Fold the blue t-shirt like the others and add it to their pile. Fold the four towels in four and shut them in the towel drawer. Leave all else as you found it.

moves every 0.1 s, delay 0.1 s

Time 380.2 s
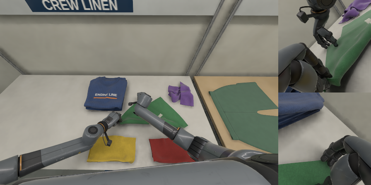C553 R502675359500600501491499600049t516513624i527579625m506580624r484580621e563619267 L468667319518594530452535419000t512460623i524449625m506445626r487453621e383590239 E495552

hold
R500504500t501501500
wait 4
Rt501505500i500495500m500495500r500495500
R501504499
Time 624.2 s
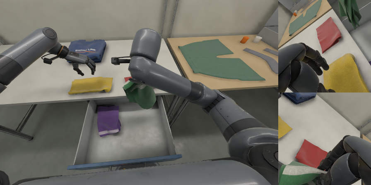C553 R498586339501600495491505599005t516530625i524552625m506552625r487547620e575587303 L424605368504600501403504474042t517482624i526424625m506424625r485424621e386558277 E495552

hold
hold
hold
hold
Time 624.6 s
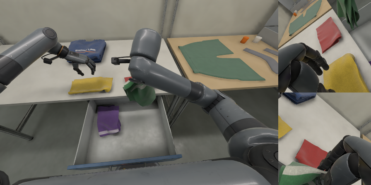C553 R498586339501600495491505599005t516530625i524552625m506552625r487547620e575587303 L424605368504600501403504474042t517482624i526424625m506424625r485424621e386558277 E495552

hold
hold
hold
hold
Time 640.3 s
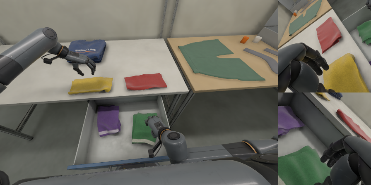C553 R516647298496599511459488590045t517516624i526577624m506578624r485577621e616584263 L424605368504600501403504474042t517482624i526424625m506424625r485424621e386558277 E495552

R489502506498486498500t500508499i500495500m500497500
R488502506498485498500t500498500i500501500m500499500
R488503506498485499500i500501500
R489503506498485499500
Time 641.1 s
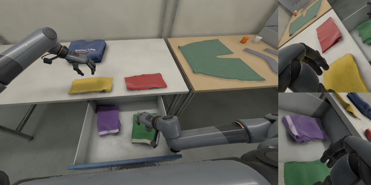C553 R506650303498600503423497564041t517518623i526576624m506575624r485577621e612578278 L424605368504600501403504474042t517482624i526424625m506424625r485424621e386558276 E495552

R488505506498485498500
R488506507499486498500
R488507507499485498500
R488508507499485497500
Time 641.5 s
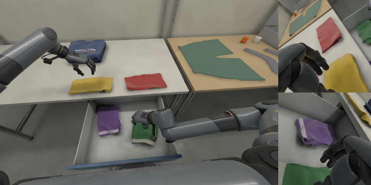C553 R501653306501600500411501545041t517518623i526576624m506575624r485577621e607575288 L424605368504600501403504474042t517482624i526424625m506424625r485424621e386558277 E495552

R487510506499485497500
R487511506499485497500
R488512506499485498500
R490513505499486498500
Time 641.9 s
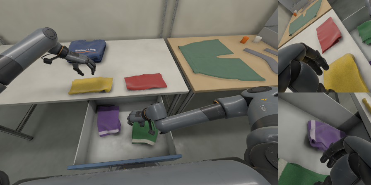C553 R496658309505600499403505523041t517518623i526576624m506575624r485577621e598571298 L424605368504600501403504474042t517482624i526424625m506424625r485424621e386558277 E495552

R492514504499486497500
R494516503499488497500
R496517502500491498500
R497518501500493499500
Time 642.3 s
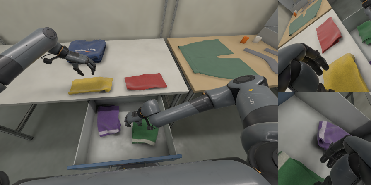C553 R494665310509600500401509505041t517518623i526576624m506575624r485577621e589569305 L424605368504600501403504474042t517482624i526424625m506424625r485424621e386558276 E495552

R498518500500496499500
R498515500500498499500
R499512500500498500500
R500506500500499500500
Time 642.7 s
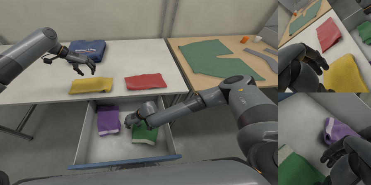C553 R493672311510599500401510500041t517518623i526576624m506575624r485577621e585571306 L424605368504600501403504474042t517482624i526424625m506424625r485424621e386558277 E495552

hold
hold
R500500500
R500502500
R500503500
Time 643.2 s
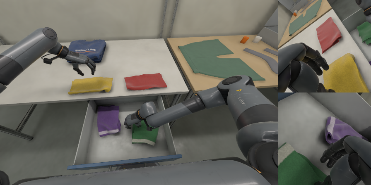C553 R493672311510599500401510500041t517518623i526576624m506575624r485577621e585572306 L424605368504600501403504474042t517482624i526424625m506424625r485424621e386558277 E495552

R501504500
R501504500
R500504500
R500504500
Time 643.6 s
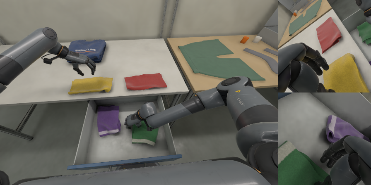C553 R493674311510599500401510500041t517518623i526576624m506575624r485577621e585573306 L424605368504600501403504474042t517482624i526424625m506424625r485424621e386558277 E495552

R500504500
R501503500
R501503500
hold
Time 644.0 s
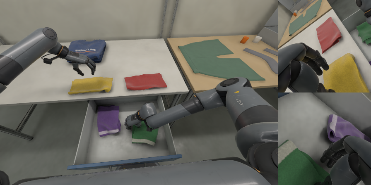C553 R493675311511599500401511500041t517518623i526576624m506575624r485577621e584573306 L424605368504600501403504474042t517482624i526424625m506424625r485424621e386558277 E495552

hold
R501503500
hold
hold
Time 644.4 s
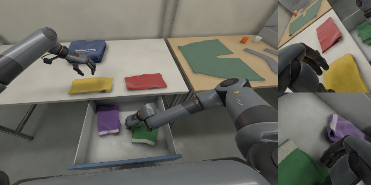C553 R493675311511599500401511500042t517517623i526576624m506575624r485577621e584574306 L424605368504600501403504474042t517482624i526424625m506424625r485424621e386558277 E495552

hold
hold
R500503500500500497500
R499503500500500494500
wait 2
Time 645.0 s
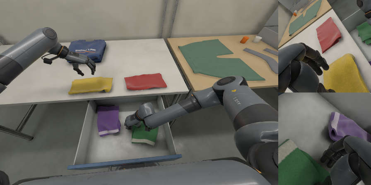C553 R493676311516599500401516500042t517517623i526576624m506575624r485577621e581573308 L424605368504600501403504474042t517482624i526424625m506424625r485424621e386558277 E495552

R502502499
hold
R501503500
hold
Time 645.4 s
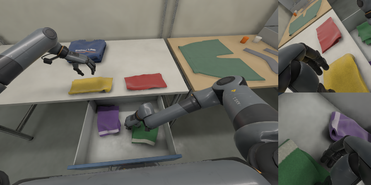C553 R493676311516599500401516500041t517517623i526576624m506575624r485577621e581573308 L424605368504600501403504474042t517482624i526424625m506424625r485424621e386558277 E495552

Rt501501501
hold
Rt500503500i500498500m500498500r500497500
R501502500500500499500t500506499i500496500m500495500r500495500
R501503500500500497500r500495500
R500503499499500497500i500496500m500495500r500495500
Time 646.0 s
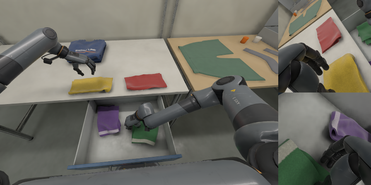C553 R493676311518598500402518500037t517519624i526573624m506572624r485573621e580572308 L423605368504600501403504474042t517482624i526424625m506424625r485424621e386558277 E495552

R500502499499500497500t500505500i500496500m500495500r500495500
R500503500500500497500m500495500r500495500
R501503500500500496500i500496500m500495500r500494500
R501503500500500495500t501506500m500495500r500494500
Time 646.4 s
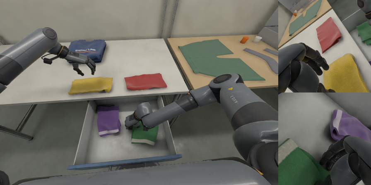C553 R493676311523597500403523500030t516521624i526569624m506566624r486567621e577571310 L424605368504600501403504474042t517482624i526424625m506424625r485424621e386558277 E495552

R500503500500500495500t501506500i500497501m500495500r500494500
R501503500500500494500t501506500i500497501m500495500r501494500
R501504500500500494500t501507500i500496501m500495500r501494500
R501504500500500494500t500508500i500495500m500495500r501494500
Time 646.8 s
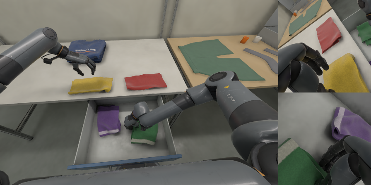C553 R493676311530595500405530499022t516524624i525564625m506561625r486560621e573570312 L424605368504600501403504474042t517482624i526424625m506424625r485424621e386558277 E495552

R502504500500501493500t500503499i500495500m500494499r501494500
R502503500500500495500i499494500m500493499r501494500
R502503500500500497500m500493499r501494499
R502503500500500498500i499494500m500493499r501494499
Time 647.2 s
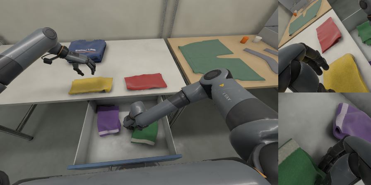C553 R493676311537593500407537500018t516523624i524557625m506558626r487552622e569569313 L424605368504600501403504474042t517482624i526424625m506424625r485424621e386558277 E495552

Ri499494500m500492499
Ri499494500m500492499
Rt500504500i500494499m500495499
R502503500t502521495i499489496m500493496
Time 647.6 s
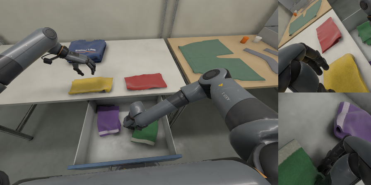C553 R493676311538592500408538500012t516523624i524552625m506552627r487547621e569569313 L424605368504600501403504474042t517482624i526424625m506424625r485424621e386558277 E495552

Rt504537487i498482491m500489493
R502503500t506546479i498476487m500485491
hold
hold
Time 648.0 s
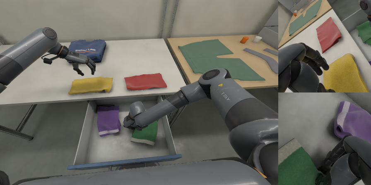C553 R493676311538592500408538500003t517530623i524549624m506550625r487547621e569569313 L424605368504600501403504474042t517482624i526424625m506424625r485424621e386558277 E495552

Rt505541480i498476487m500485492
Ri498475487
Rt505542479i498475486
R500500500m500484491
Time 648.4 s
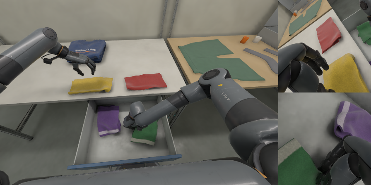C553 R493676311538592500408538500003t517530623i524548624m506551626r487548621e569569313 L424605368504600501403504474042t517482624i526424625m506424625r485424621e386558277 E495552

R501499500500500501500t506543479
R503498500500500502500
R504493500500500504500
R504488500500500505500
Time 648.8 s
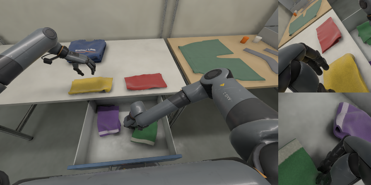C553 R494674311535594500406535500002t517531623i524549625m506551626r487548621e572568312 L424605368504600501403504474042t517482624i526424625m506424625r485424621e386558277 E495552

R505486500500500506500
R505484500500500506500
R506484500500500506500
R507484501500500506500
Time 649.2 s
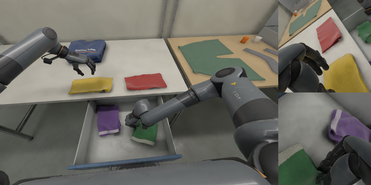C553 R495668311527596500404527500002t517532623i524549625m506551626r487547621e580565311 L424605368504600501403504474042t517482624i526424625m506424625r485424621e386558277 E495552

R507485501500500506500
R507485501500500506500
R508486500500500506500
R509486500500499507500i498474486
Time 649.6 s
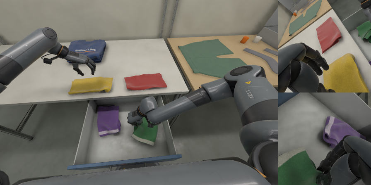C553 R498661311517598500402517500002t517532623i524550625m506551626r487547621e589561307 L424605368504600501403504474042t517482624i526424625m506424625r485424621e386558277 E495552

R510486501500499507500
R511486501500500506500
R512486501499500506500
R513487501499500507500
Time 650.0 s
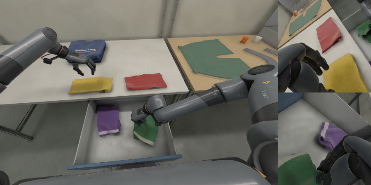C553 R502655311507600500400507500002t517532623i524550625m506551627r487547621e597556303 L424605368504600501403504474042t517482624i526424625m506424625r485424621e386558277 E495552

R513488501500500507500
R513489501500500506500
R513490501500500506500
R514491501500500507500
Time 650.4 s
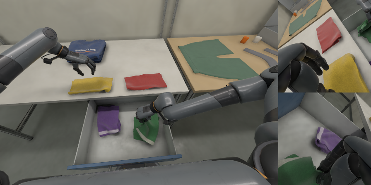C553 R508650312497600501400497500002t517532623i524550625m506552627r487547621e604551298 L424605368504600501403504474042t517482624i526424625m506424625r485424621e386558277 E495552

R515492500500499507500
R515492501499499507500
R515493501499500507500
R515493501500500507500
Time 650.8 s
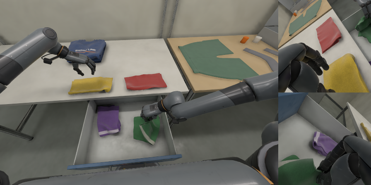C553 R514646313486599500401486500002t517533623i524550625m506552627r487547621e606541295 L424605368504600501403504474042t517482624i526424625m506424625r485424621e386558277 E495552

R514495500500500506500
R514496501500500505500
R512497501499500504500
R508497501499499503500
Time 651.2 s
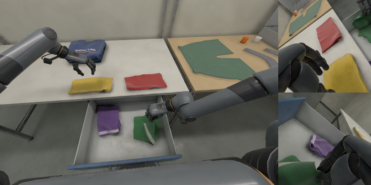C553 R520644313477597501403477500001t517533623i524550625m506552627r487547621e604533295 L424605368504600501403504474042t517482624i526424625m506424625r485424621e386558277 E495552

R504499500e499498500
Re503501498
hold
hold
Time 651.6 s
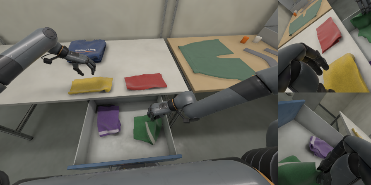C553 R521644313476597500403476500001t517533623i524550625m506552627r487547621e604532295 L424605368504600501403504474042t517482624i526424625m506424625r485424621e386558277 E495552

hold
hold
hold
R499500500
